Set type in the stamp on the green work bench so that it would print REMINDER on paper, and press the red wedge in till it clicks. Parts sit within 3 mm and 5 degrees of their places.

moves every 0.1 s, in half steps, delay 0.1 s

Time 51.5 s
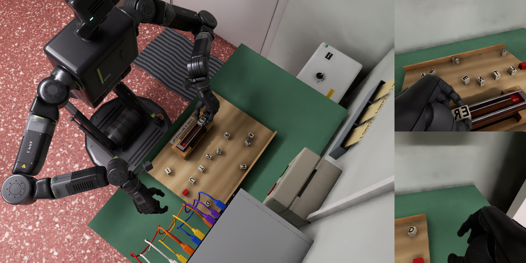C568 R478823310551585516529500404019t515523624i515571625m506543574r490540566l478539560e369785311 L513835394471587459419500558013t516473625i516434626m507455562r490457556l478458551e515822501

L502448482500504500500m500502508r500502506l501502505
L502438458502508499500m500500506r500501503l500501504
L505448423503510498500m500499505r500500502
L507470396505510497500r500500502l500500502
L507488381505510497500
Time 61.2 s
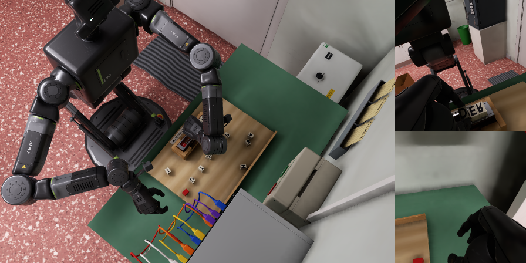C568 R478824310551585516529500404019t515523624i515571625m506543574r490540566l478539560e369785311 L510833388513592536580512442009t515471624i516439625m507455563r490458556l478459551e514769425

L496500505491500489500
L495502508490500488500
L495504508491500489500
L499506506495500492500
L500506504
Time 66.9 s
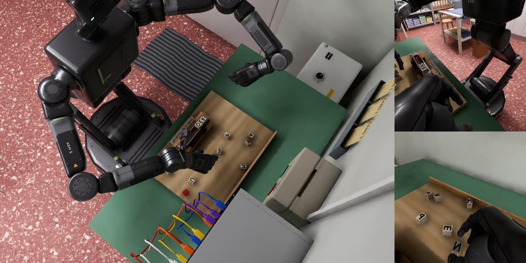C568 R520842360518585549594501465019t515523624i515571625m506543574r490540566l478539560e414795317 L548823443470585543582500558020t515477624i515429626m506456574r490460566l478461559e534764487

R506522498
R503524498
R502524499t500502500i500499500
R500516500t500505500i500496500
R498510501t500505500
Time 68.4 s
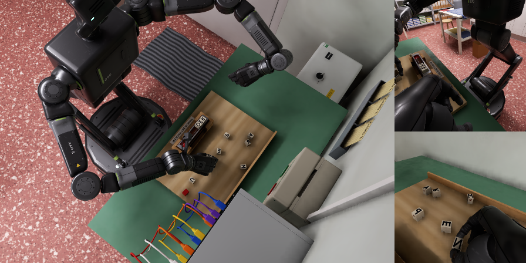C568 R521848360518585549594500465007t515532624i515564625m506543572r490540563l479539557e415799318 L548823443470585543582500558020t515477624i515429626m506456574r490460566l478461559e534764487

R482448521498510494500m500500497
R470432538497516492500m500500497r500500497l500500498
R457424559495522492500 L496496500
R448430571495526492500i502490497m500500497r500501497l500500498
R443440582495526492500
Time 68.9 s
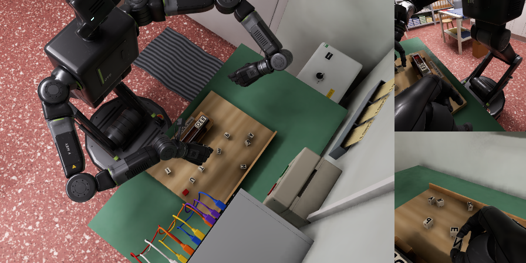C568 R515835368527585544589494455007t515532624i515564625m507544567r490540559l479540554e412797317 L548823443470585543582500558020t515477624i515429626m506456574r490460566l478461559e534764487

R443448585496526491500t501509498m500500497l500501498
R455472570497520492500
R471494552498514494500m500501498r500501499l500501499
R489514531
R498518518
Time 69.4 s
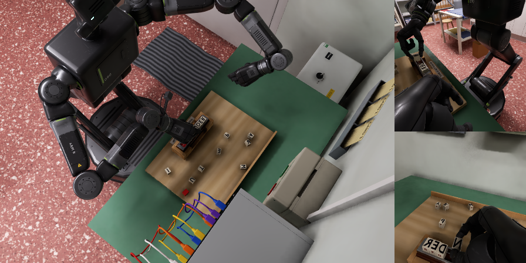C568 R506828384540584536580487441007t515531624i516564625m507544563r490541557l478541551e416804321 L548823443470585543582500558020t515477624i515429626m506456574r490460566l478461559e534764487

R500514507t502510497r499501499l500501500
hold
hold
hold
R499504503497504499500
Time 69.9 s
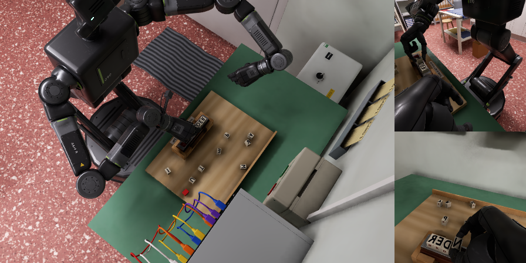C568 R506830385540584536580488441007t515532624i516564625m507545563r490542556l478542551e417805322 L548823443470585543582500558020t515477624i515429626m506456574r490460566l478461559e534764487

R500510504496506498500
R499512506
R498508501
R496504500501502502500
R496502500502502503500
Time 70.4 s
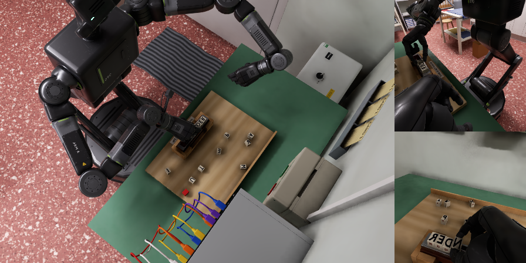C568 R507832385541585534578486439007t515532624i516564625m507545563r489542556l478542551e418807323 L548823443470585543582500558020t515477624i515429626m506456574r490460566l478461559e534764487

R498500501504500507500
R502500499508500509500
R503502498510500512500
R503504498510500512500
R502504499
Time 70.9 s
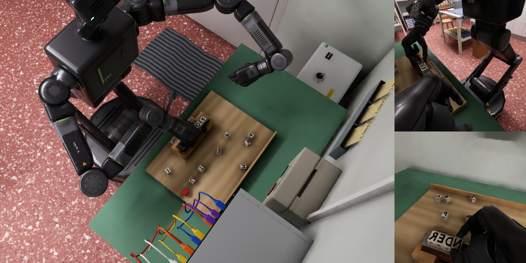C568 R507834386535585539578496438007t515532624i516564625m507545563r489542556l478542551e419806323 L548823443470585543582500558020t515477624i515429626m506456574r490460566l478461559e534764487

R500504500
R498504501
R498504501
hold
hold
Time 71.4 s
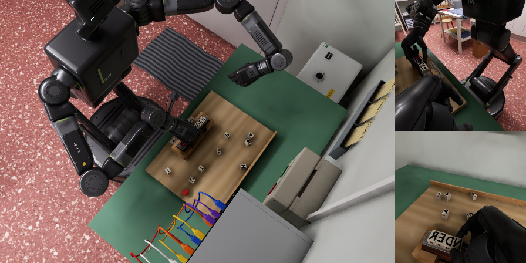C568 R507834386534585540578498438007t515532624i516564625m507545563r489542556l478542551e419806323 L548823443470585543582500558020t515477624i515429626m506456574r490460566l478461559e534764487

R498500501498500501500t501507498i500493498r500501500
Rt500502499i500497499r500501500
Rt500499500i500501500r500499500
Rt500499500r500499500
R497498499t500498500i500502500
R497496499t500498500i500502500
R496486498500504500500t500494500i500505500m500500502r500500501l500499501
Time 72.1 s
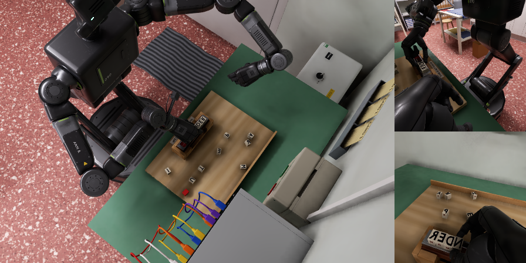C568 R507835386533586539579498438011t515529624i515566625m507545563r490542556l478542551e420806323 L548823443470585543582500558020t515477624i515429626m506456574r490460566l478461559e534764487

R495476496502508499500i500504500m500499506r500498503l500500503
R490470492502520499500m500498507r500499506l500499504
R487474487500530500500t500498500m500499507r500499504l501498506
R485480484498538501500m500500505l501498503
R484484482498542501500r500500502l500500502e531498515
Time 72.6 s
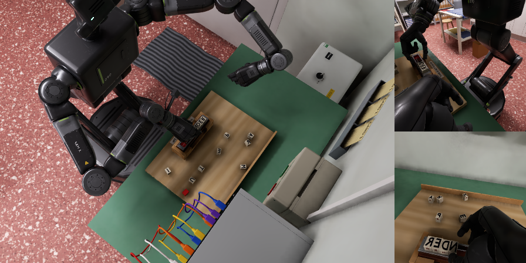C568 R506830383539586533566498425018t515523624i515571625m507543572r490540562l478540557e423805325 L548823443470585543582500558020t515477624i515429626m506456574r490460566l478461559e534764487

R482488483498544501500l500500502e536482512
R482490483499544503500r500500502e541462509
R482492483499542503500r500500502e543450508
R484494482499542503500m499500501r500500502e544448510
R484496482499542503500r500500502l501499501e542452513
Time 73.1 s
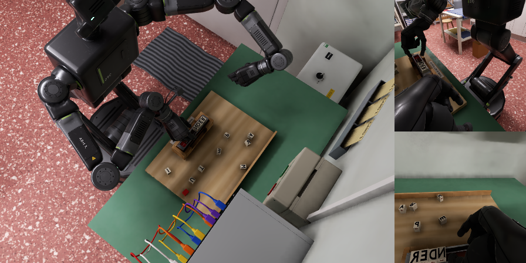C568 R502828379547587517536498407018t515523624i515571625m506543574r490540565l478540559e432797327 L548823443470585543582500558020t515477624i515429626m506456574r490460566l478461559e534764487

R484494482499544503500e541450516
R484494482499544503500e541450519
R485494484499544503500e541444519
R485496484499542503500e539430520
R485494484499542503500e537418521
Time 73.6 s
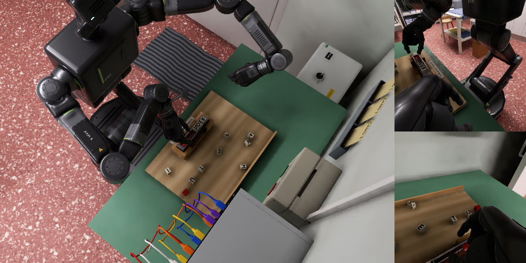C568 R500827374549587501505499400018t515523624i516571625m506543574r490540566l479539560e439788330 L548823443470585543582500558020t515477624i515429626m506456574r490460566l478461559e534764487

R485496481499542503500e532422520
R485496481501544502500e529432527
R485496481501544502500e523444525 Le501508502
R486494483501542502500e521454525
R485498481502542503500e517462522
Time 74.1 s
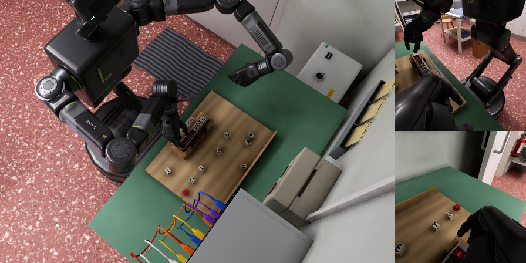C568 R497827369545588484470498405018t515523624i516571625m506543574r490540566l479539560e447771335 L548823443470585543582500557020t515477624i515429626m506456574r490460566l478461559e534764487

R486498483502542503500e514458522
R485496481501544502500e512454523
R485498481501542502500e512460523
R486498483501542502500e512456526
R488498482504542502500e509456525
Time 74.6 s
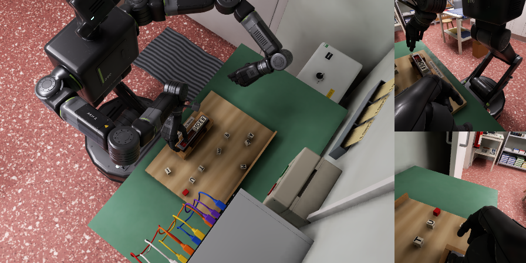C568 R493827365535589471439499421018t515523624i516571625m506543574r490540566l479539560e450761340 L548823443470585543582500558020t515477624i515429626m506456574r490460566l478461559e534765487

R488498482503544501500e507456526 Le499496498
R486502483503544501500e507468522
R488502482501542502500e507486515
R489502483503542501500e506506506
R488506482503542501500e502516496
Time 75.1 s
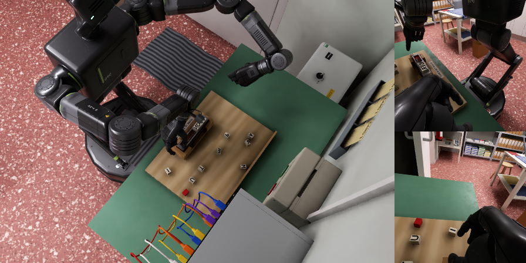C568 R491827360523590462415499447018t515523624i516571625m506543574r490540566l479539560e452752346 L548823443470585543582500558020t515477624i515429626m506456574r490460566l478461559e534764487

R488506482503544501500
R488508482503542501500
R489508483503542501500
R491508482502542499500
R491508482502544499500
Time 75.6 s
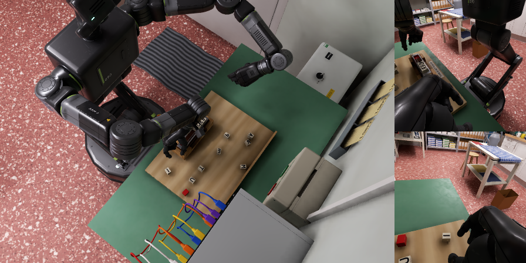C568 R488830355507591459401500483018t515523624i516571625m506543574r490540566l479539560e452758343 L548823443470585543582500558020t515477624i515429626m506456574r490460566l478461559e534764487

R489510483502544499500 L497498499
R489512483503542501500
R492512484503542501500
R492512484502542499500
R492512484502544499500
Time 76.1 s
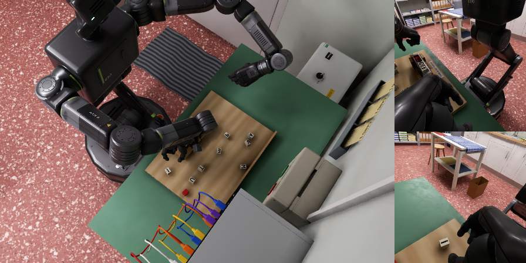C568 R486832352493591460401499515018t515523624i516571625m506543574r490540566l479539560e451762341 L548823443470585543582500558020t515477624i515429626m506456574r490460566l478461559e534765487

R489514483502542499500
R491516482502542499500
R489516483502542499500
R491516482501544497500
R492516484501542497500
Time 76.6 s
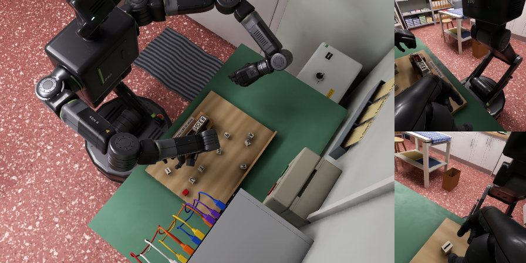C568 R484837348480592467414500552018t515523624i516571625m506543574r490540566l479539560e448768336 L548823443470585543582500558020t515477624i515429626m506456574r490460566l478461559e534764487

R490516485502542499500
R490516485502542499500
R490514485501538497500
R492512488501530497500
R495508492501522497500
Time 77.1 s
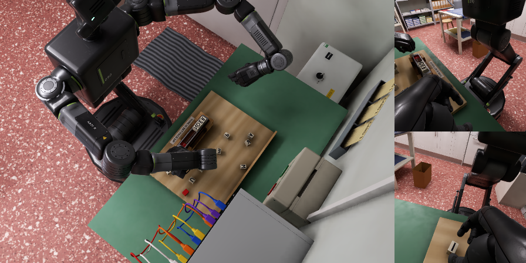C568 R482840345472592474433500574018t515523624i516571625m506543574r490540566l479539560e444771333 L548823442470585543582500558020t515477624i515429626m506456574r490460566l478461559e534765487

R495504496502514499500
R496502498
hold
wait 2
R497502502
R495506503
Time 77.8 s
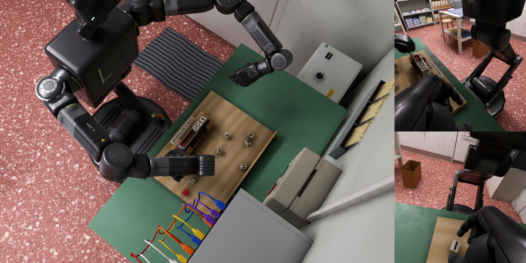C568 R482842344470593478440500580018t515523624i516571625m506543574r490540566l479539560e443773331 L548823443470585543582500558020t515477624i515429626m506456574r490460566l478461559e534765487

R494514506
R494520506
R495524503
R496520500t500501500i499499500
R496514500t500504500i499496500
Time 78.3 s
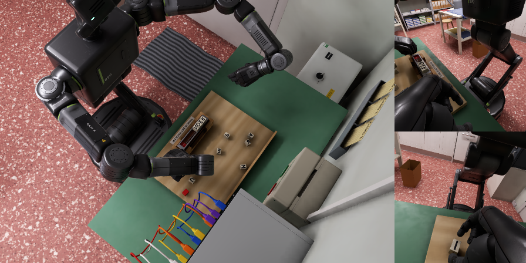C568 R481845345470593477440500580018t515523624i516571625m506543574r490540566l479539560e443775331 L548823443470585543582500558020t515477624i515429626m506456574r490460566l478461559e534765487

R498508501
Ri500495500
Rt500503500i500495500
R497498499i500495500
Rt500503500i500495500
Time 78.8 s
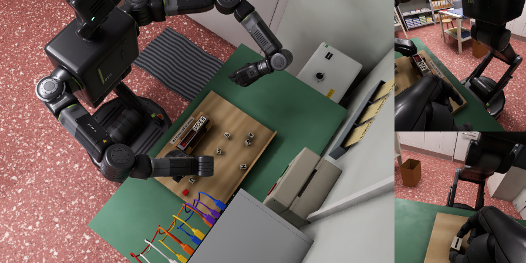C568 R481848345470593477440500580012t515527624i515566625m506543574r490540566l479539560e443776332 L548823443470585543582500558020t515477624i515429626m506456574r490460566l478461559e534765487

Rt500503500i501495500
Rt500502500i500497499l500500499
Rt501506498i501493497m500501498r500500498l500501498
Rt501511497i502490496m501500497r500500497l501500497
R497492502500496500500m501500497r500500497l501501497
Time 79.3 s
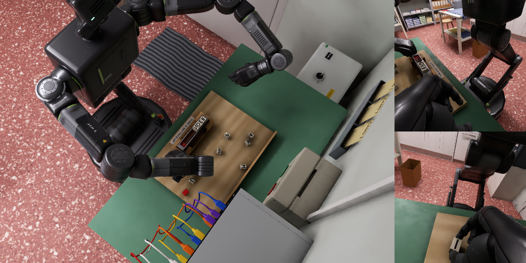C568 R481848345470593477440500580009t515529624i515562625m506543574r490540566l479539559e443776332 L548823443470585543582500558020t515477624i515429626m506456574r490460566l478461559e534765487

R498484504500490500500m500500497r500500497
R500476507500480500500m500500497r500500497l501500498
R501474509500470500500m500500497r500500497l500500498
R502476511501462502500
R502476511501458502500m500500497r500501497l500500498
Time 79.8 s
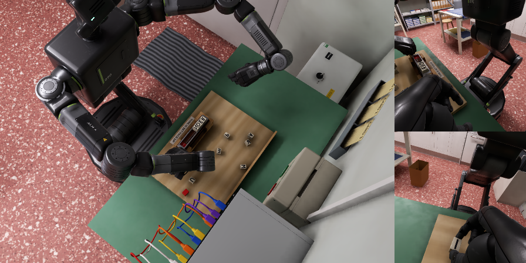C568 R482844346474593473429500570008t515529624i516562625m507544568r490540560l479540555e445773333 L548823443470585543582500558020t515477624i515429626m506456574r490460566l478461559e534765487

R501478513501456502500
R501478513501458502500m500500497r500501498l500501498e519474521
R500478512501458502500e517476520
R502478511501458502500m500501498r500501498l500501498
R502478511500458500500
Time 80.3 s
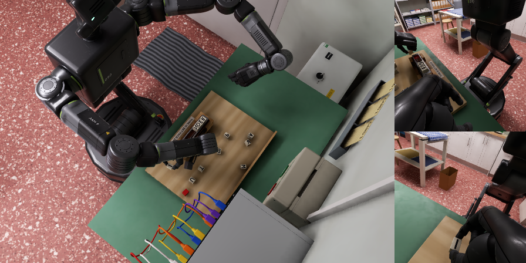C568 R483840349482593467410498545008t515529624i516562625m507544565r490541558l478541552e448769337 L548823443470585543582500558020t515477624i515429626m506456574r490460566l478461559e534765487

R503478512500458500500
R500480512499458503500t502511497m500501499r499502499l500501500
R502480511499458503500
R502482511501458502500
R503480512500458500500
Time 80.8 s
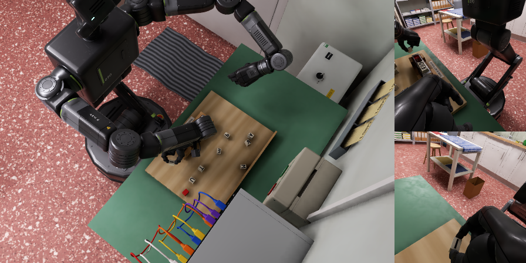C568 R484835351493593463401497511009t516530624i516562625m507545563r490543556l478542551e450764340 L548823443470585543582500558020t515477624i515429626m506456574r490460566l478461559e534765487

R501482513500458500500
R501484513499460503500
R503486512499460503500
R503486512499458503500
R503486512500458500500
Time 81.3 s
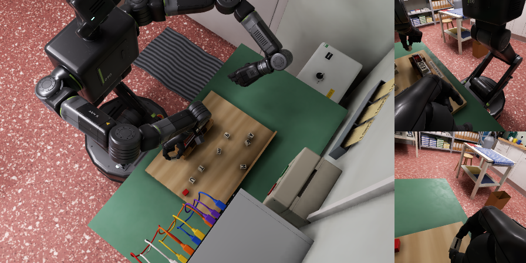C568 R486831354504593462403495477009t516530624i516562625m507545563r489543556l478542551e451759342 L548823443470585543582500558020t515477624i515429626m506456574r490460566l478461559e534765487

R503486512500458500500
R504488514500458500500
R504488514498458501500
R504488514498458501500
R506490513498458501500
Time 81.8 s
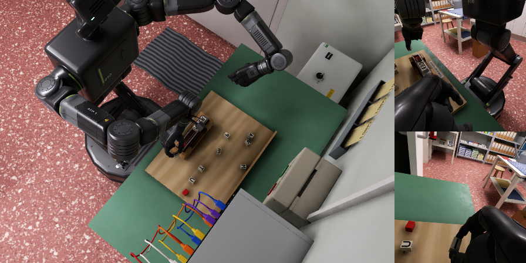C568 R488829358517593466417495445009t516530624i516562625m507545563r489543556l478542551e450754343 L548823443470585543582500558020t515477624i515429626m506456574r490460566l478461559e534765487

R506492513500458500500
R506492513500458500500
R504492514500458500500
R505492516498458501500
R505492516498458501500e494480502
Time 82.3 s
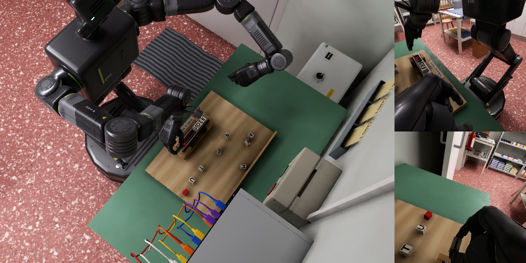C568 R491827361527592473441494420009t516530624i516562625m507545563r489543556l478542551e449750343 L548823443470585543582500558020t515477624i515429626m506456574r490460566l478461559e534765487

R507494515498458501500e494476506
R507494515500458500500e491478501
R507496515500458500500e491488497
R508494516500458500500e488486493
R507496515497458499500
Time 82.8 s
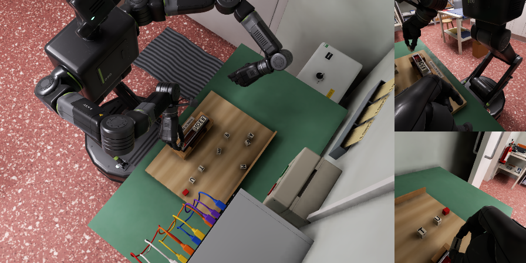C568 R493826365534593483472492404009t516530624i516562625m507545563r489543556l478542551e447745343 L548823443470585543582500558020t515477624i515429626m506456574r490460566l478461559e534764487

R508496516497458499500
R510496515497458499500
R510496515500458500500e482506476
R508498516500458500500e480514470
R507498515500458500500e478518466
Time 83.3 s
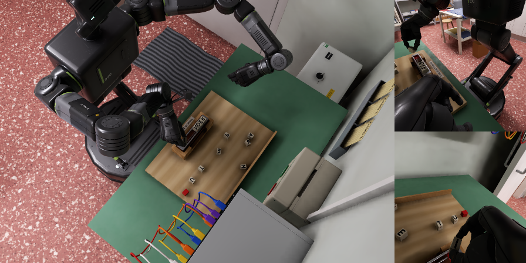C568 R496826370538592494506491401009t516530624i516562625m507545563r489543556l478542551e444743341 L548823443470585543582500558020t515477624i515429626m506456574r490460566l478461559e534765487

R510496515499458498500e478514469
R510496515499458498500e476522466
R510498515499458498500e475518469
R510496515499458498500
R510496515499458498500
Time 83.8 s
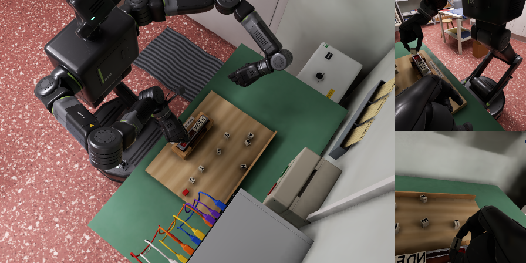C568 R499825374538592507543490410009t516530624i516562625m507545563r489543556l478542551e437747332 L548823443470585543582500558020t515477624i515429626m506456574r490460566l478461559e534764487

R509498518499458498500
R510496515499458498500
R510496515499458498500
R511498514499460498500
R510508515501468497500
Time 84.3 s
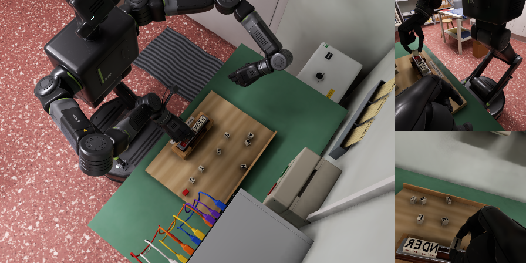C568 R502825378534592518568488428009t516530624i516562625m507545563r489543556l478542551e433747328 L548823443470585543582500558020t515477624i515429626m506456574r490460566l478461559e534764487

R510518515502476499500
R508524512
R505522508
R502512506
hold
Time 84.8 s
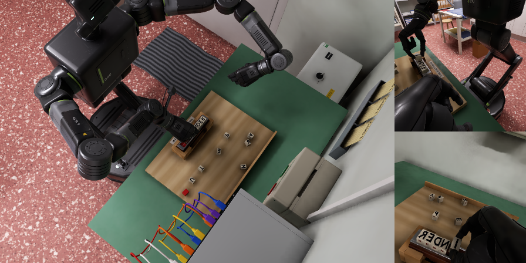C568 R504830382531592524580488441009t516530624i516562625m507545563r489543556l478542551e433751327 L548823443470585543582500558020t515477624i515429626m506456574r490460566l478461559e534764487

hold
hold
R496504498499500503500
R498508497499498506500
R499510498
R499506498t502511497i501491498
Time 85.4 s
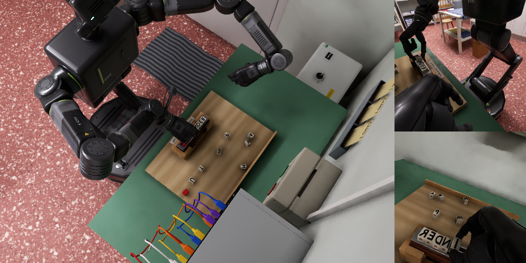C568 R504831382529593523580490441009t516530624i516562625m507546563r489543556l478542551e433751327 L548823443470585543582500558020t515477624i515429626m506456574r490460566l478461559e534764487

R496504500501500502500
R496502500502500503500
R497502499504500507500
R501502497507500510500
R502504496509500513500
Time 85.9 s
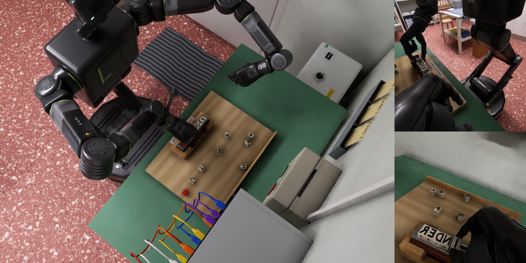C568 R504832382527593525580493441008t517531624i516563626m507545563r489543556l478542551e433751327 L548823443470585543582500558020t515477624i515429626m506456574r490460566l478461559e534764487

R503504498510500512500
R503504501t500509498i501489497e503494505
R501504502
hold
R498500501
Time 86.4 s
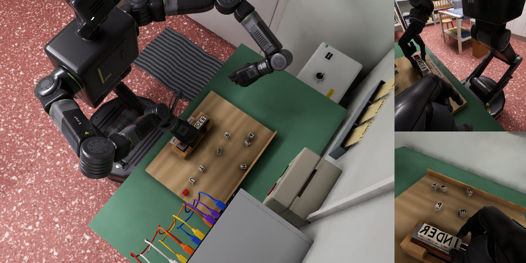C568 R505834382520593530581502441009t516530624i516563626m507545563r489543556l478542551e433750328 L548823442470585543582500558020t515477624i515429626m506456574r490460566l478461559e534765487

hold
hold
Le499508503
Le502524506
Le500534512
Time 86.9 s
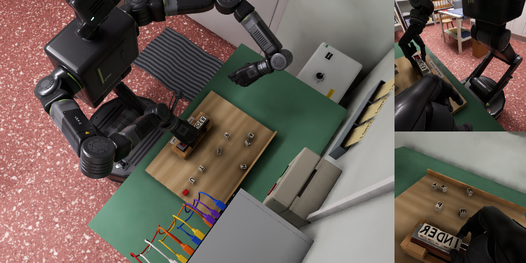C568 R505834382520593530581502441009t516530624i516562625m507545563r489543556l478542551e434750328 L548823443470585543582500557020t515477624i515429626m506456574r490460566l478461559e534766487

Le501536509
Le500534507
Le500536504
Le499538506
Le498538504
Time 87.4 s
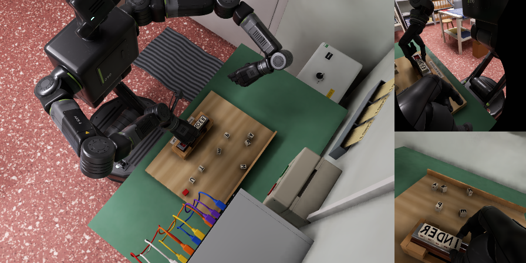C568 R505834382520593530581502441009t516530624i515562625m507545563r489543556l478542551e434750328 L548823442470585543582500558020t515477624i515429626m506456574r490460566l478461559e535773489

Rt501507498i501493498 L498498497500498500500e499532498
R497498499498500501500t500502500i500498500 L498500489500490500500e499522498
Rt500499500i500501500 L499502479500482500500
Rt500499500i500501500 L500502474500476500500
Rt500498500i500502500 L501504468500472500500
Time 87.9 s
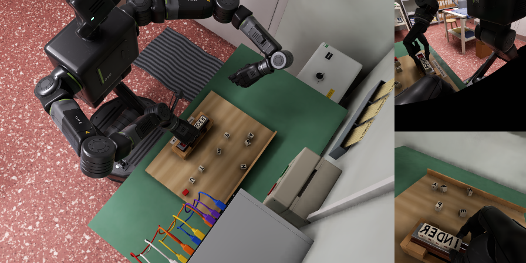C568 R505834382519594529581502441010t516529624i515563626m507545563r489543556l478542551e434750328 L548824441467585541578500562020t515477624i515429626m506456574r490460566l478461559e534779490

Rt500498500i500502500 L504506462500466500500
R497494499t500494500i500506500m500500502r500499502l500499501 L503506457500462500500
R498480497502502499500t500496500m500498507r501496504l501498505 L504506455499460498500
R493464485503504498500m500498507r500499505l500499503 L504506455499458498500
R481450460503512498500m500499507r500499503l501498503 L502506456499458498500
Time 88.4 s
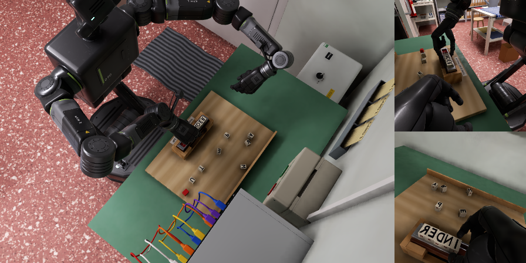C568 R505833382519594529580502441018t515524624i515569626m507545566r490541558l478541553e433749328 L549826431457585531558500581020t515477624i515429626m506456574r490460566l478461559e534781490

R469448430504520495500t500499500m499500505r500501504l501498503 L501508454500458500500
R460458405506526494500m500500502e411480458 L501508454500458500500
R454476392506528494500m500500502r500501503 L502508456499458498500
R453488387506528494500r500500502l500500502 L502506456499458498500
R454492389505528492500e396534453 L502506456499458498500
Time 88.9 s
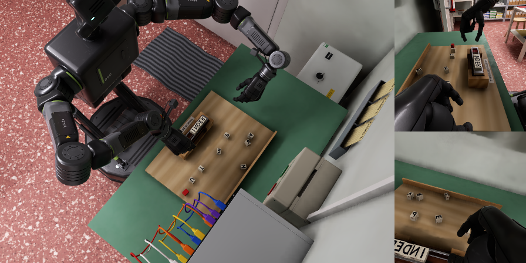C568 R499824365528592529570502429019t515523624i515571626m507543573r490541564l479538558e417744320 L550828420449585515527500596020t515477624i515429626m506456574r490460566l478461559e533783493

R455496386505528492500r500499501e395544459 L502508456500456500500
R453498387505528492500r500499501l500501501e398550468 L502508456500456500500
R453500387503528493500e401552476 L501508457499458498500
R453500387502528492500 L501506457499458498500
R454500389502528492500 L501508457499458498500
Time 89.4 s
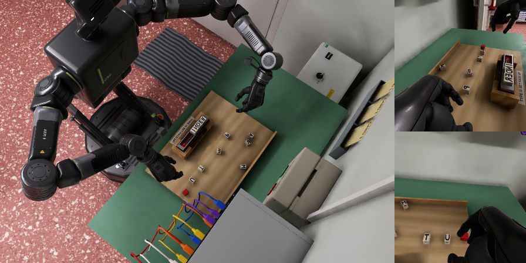C568 R489823338539588525552501415019t515523624i515571626m506543574r490540566l478539560e392754311 L551830408448585496492500600020t515477624i515429626m506456574r490460566l478461559e533784498

R458500394502528492500 L502508456500458500500
R462500408503524493500e436532501 L502508456502458499500
R469502422501520494500e449530502 L502508456502458499500
R478500448500514496500 L500508455499458498500
R487500468499508498500 L501508457499458498500e505478492
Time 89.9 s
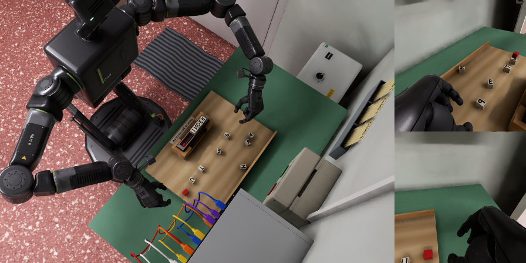C568 R480823314549585518533501406019t515523624i515571626m506543574r490540566l478539560e374762310 L552832397452586480459499591020t515477624i515429626m506456574r490460566l478461559e532783499

R494498487500504500500 L501508457500458500500
L501506457500456500500
L500508455500456500500
L500506455499458498500
L500506455500458500500
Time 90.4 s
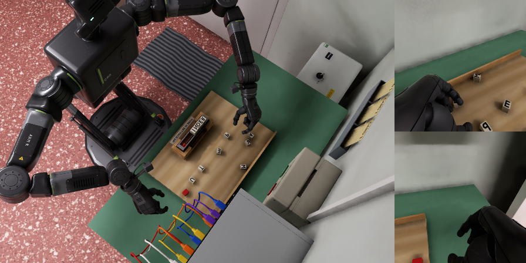C568 R478824309550585516529500404019t515523624i515571626m506543574r490540566l478539560e372763311 L552835386463586465431499572020t515477624i515429626m506456574r490460566l478461559e534777495

L500506455500458500500
L498508453500456500500e504512447
L501508454499456498500
L501506454499456498500
L501508454499456498500
